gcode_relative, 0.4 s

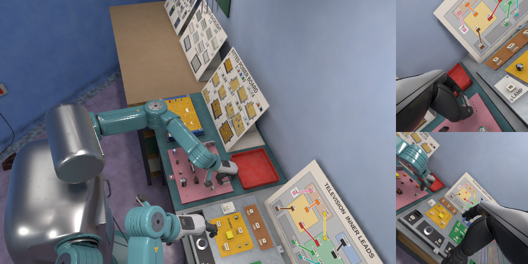R 404 -252 1120, 0 0 -100, 100 0 0, 96, tips 15 -12 123, 21 106 124, 4 106 125. L 624 -2 911, 3 0 -100, -100 -2 -3, 15, tips 15 -25 124, 15 -67 125, 7 -44 64. Base. Camera 318 -536 1916, 20 61 -76, 96 -28 3

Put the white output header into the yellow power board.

T2 G91 G1 X-4.7 Y40.0 Z15.3 A0.0 B0.0 C0.0 S0.4
T2 M100 (middle) 0.0 -1.0 -0.6
